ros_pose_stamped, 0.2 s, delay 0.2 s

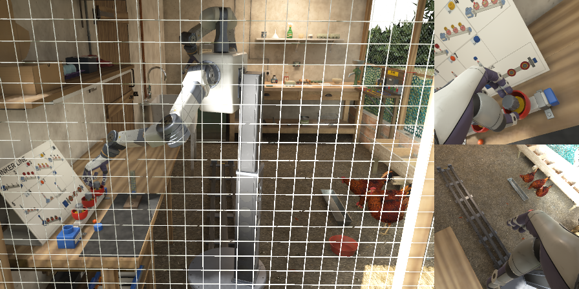R 300 -251 1350, 38 -8 -92, -61 -77 -18, 96, tips 15 -12 123, 21 106 124, 4 106 125, -13 107 122, -28 104 102. L 461 474 949, 0 0 -100, -90 -43 0, 35, tips 15 -21 125, 24 -72 125, 6 -72 125, -10 -40 66, -21 -39 59. Base. Camera -456 1618 1571, 29 -91 -31, -95 -31 1
right_pose: {position: {x: 0.2998, y: -0.2509, z: 1.3499}, orientation: {x: -0.921, y: 0.335, z: -0.196, w: 0.027}}
right_gripper: {position: 0.0960}
right_thumb: {thumb_x: 0.0150, thumb_y: -0.0121, thumb_z: 0.1231}
right_index: {index_x: 0.0211, index_y: 0.1056, index_z: 0.1242}
right_middle: {middle_x: 0.0040, middle_y: 0.1063, middle_z: 0.1253}
right_ring: {ring_x: -0.0125, ring_y: 0.1067, ring_z: 0.1216}
right_little: {little_x: -0.0281, little_y: 0.1044, little_z: 0.1022}
left_pose: {position: {x: 0.4608, y: 0.4739, z: 0.9493}, orientation: {x: 0.845, y: -0.535, z: 0.002, w: 0.001}}
left_gripper: {position: 0.0352}
left_thumb: {thumb_x: 0.0152, thumb_y: -0.0214, thumb_z: 0.1248}
left_index: {index_x: 0.0236, index_y: -0.0716, index_z: 0.1253}
left_middle: {middle_x: 0.0060, middle_y: -0.0716, middle_z: 0.1252}
left_ring: {ring_x: -0.0096, ring_y: -0.0404, ring_z: 0.0658}
left_little: {little_x: -0.0215, little_y: -0.0388, little_z: 0.0594}
base: {forward: 0.0000, left: 0.0000, turn_left: 0.000}

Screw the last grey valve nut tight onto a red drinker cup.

right_pose: {position: {x: 0.3002, y: -0.2512, z: 1.3497}, orientation: {x: -0.921, y: 0.335, z: -0.196, w: 0.027}}
left_pose: {position: {x: 0.4624, y: 0.4746, z: 0.9495}, orientation: {x: 0.990, y: -0.138, z: 0.002, w: -0.001}}
left_thumb: {thumb_x: 0.0153, thumb_y: -0.0215, thumb_z: 0.1248}
left_index: {index_x: 0.0236, index_y: -0.0711, index_z: 0.1253}
left_little: {little_x: -0.0213, little_y: -0.0387, little_z: 0.0594}
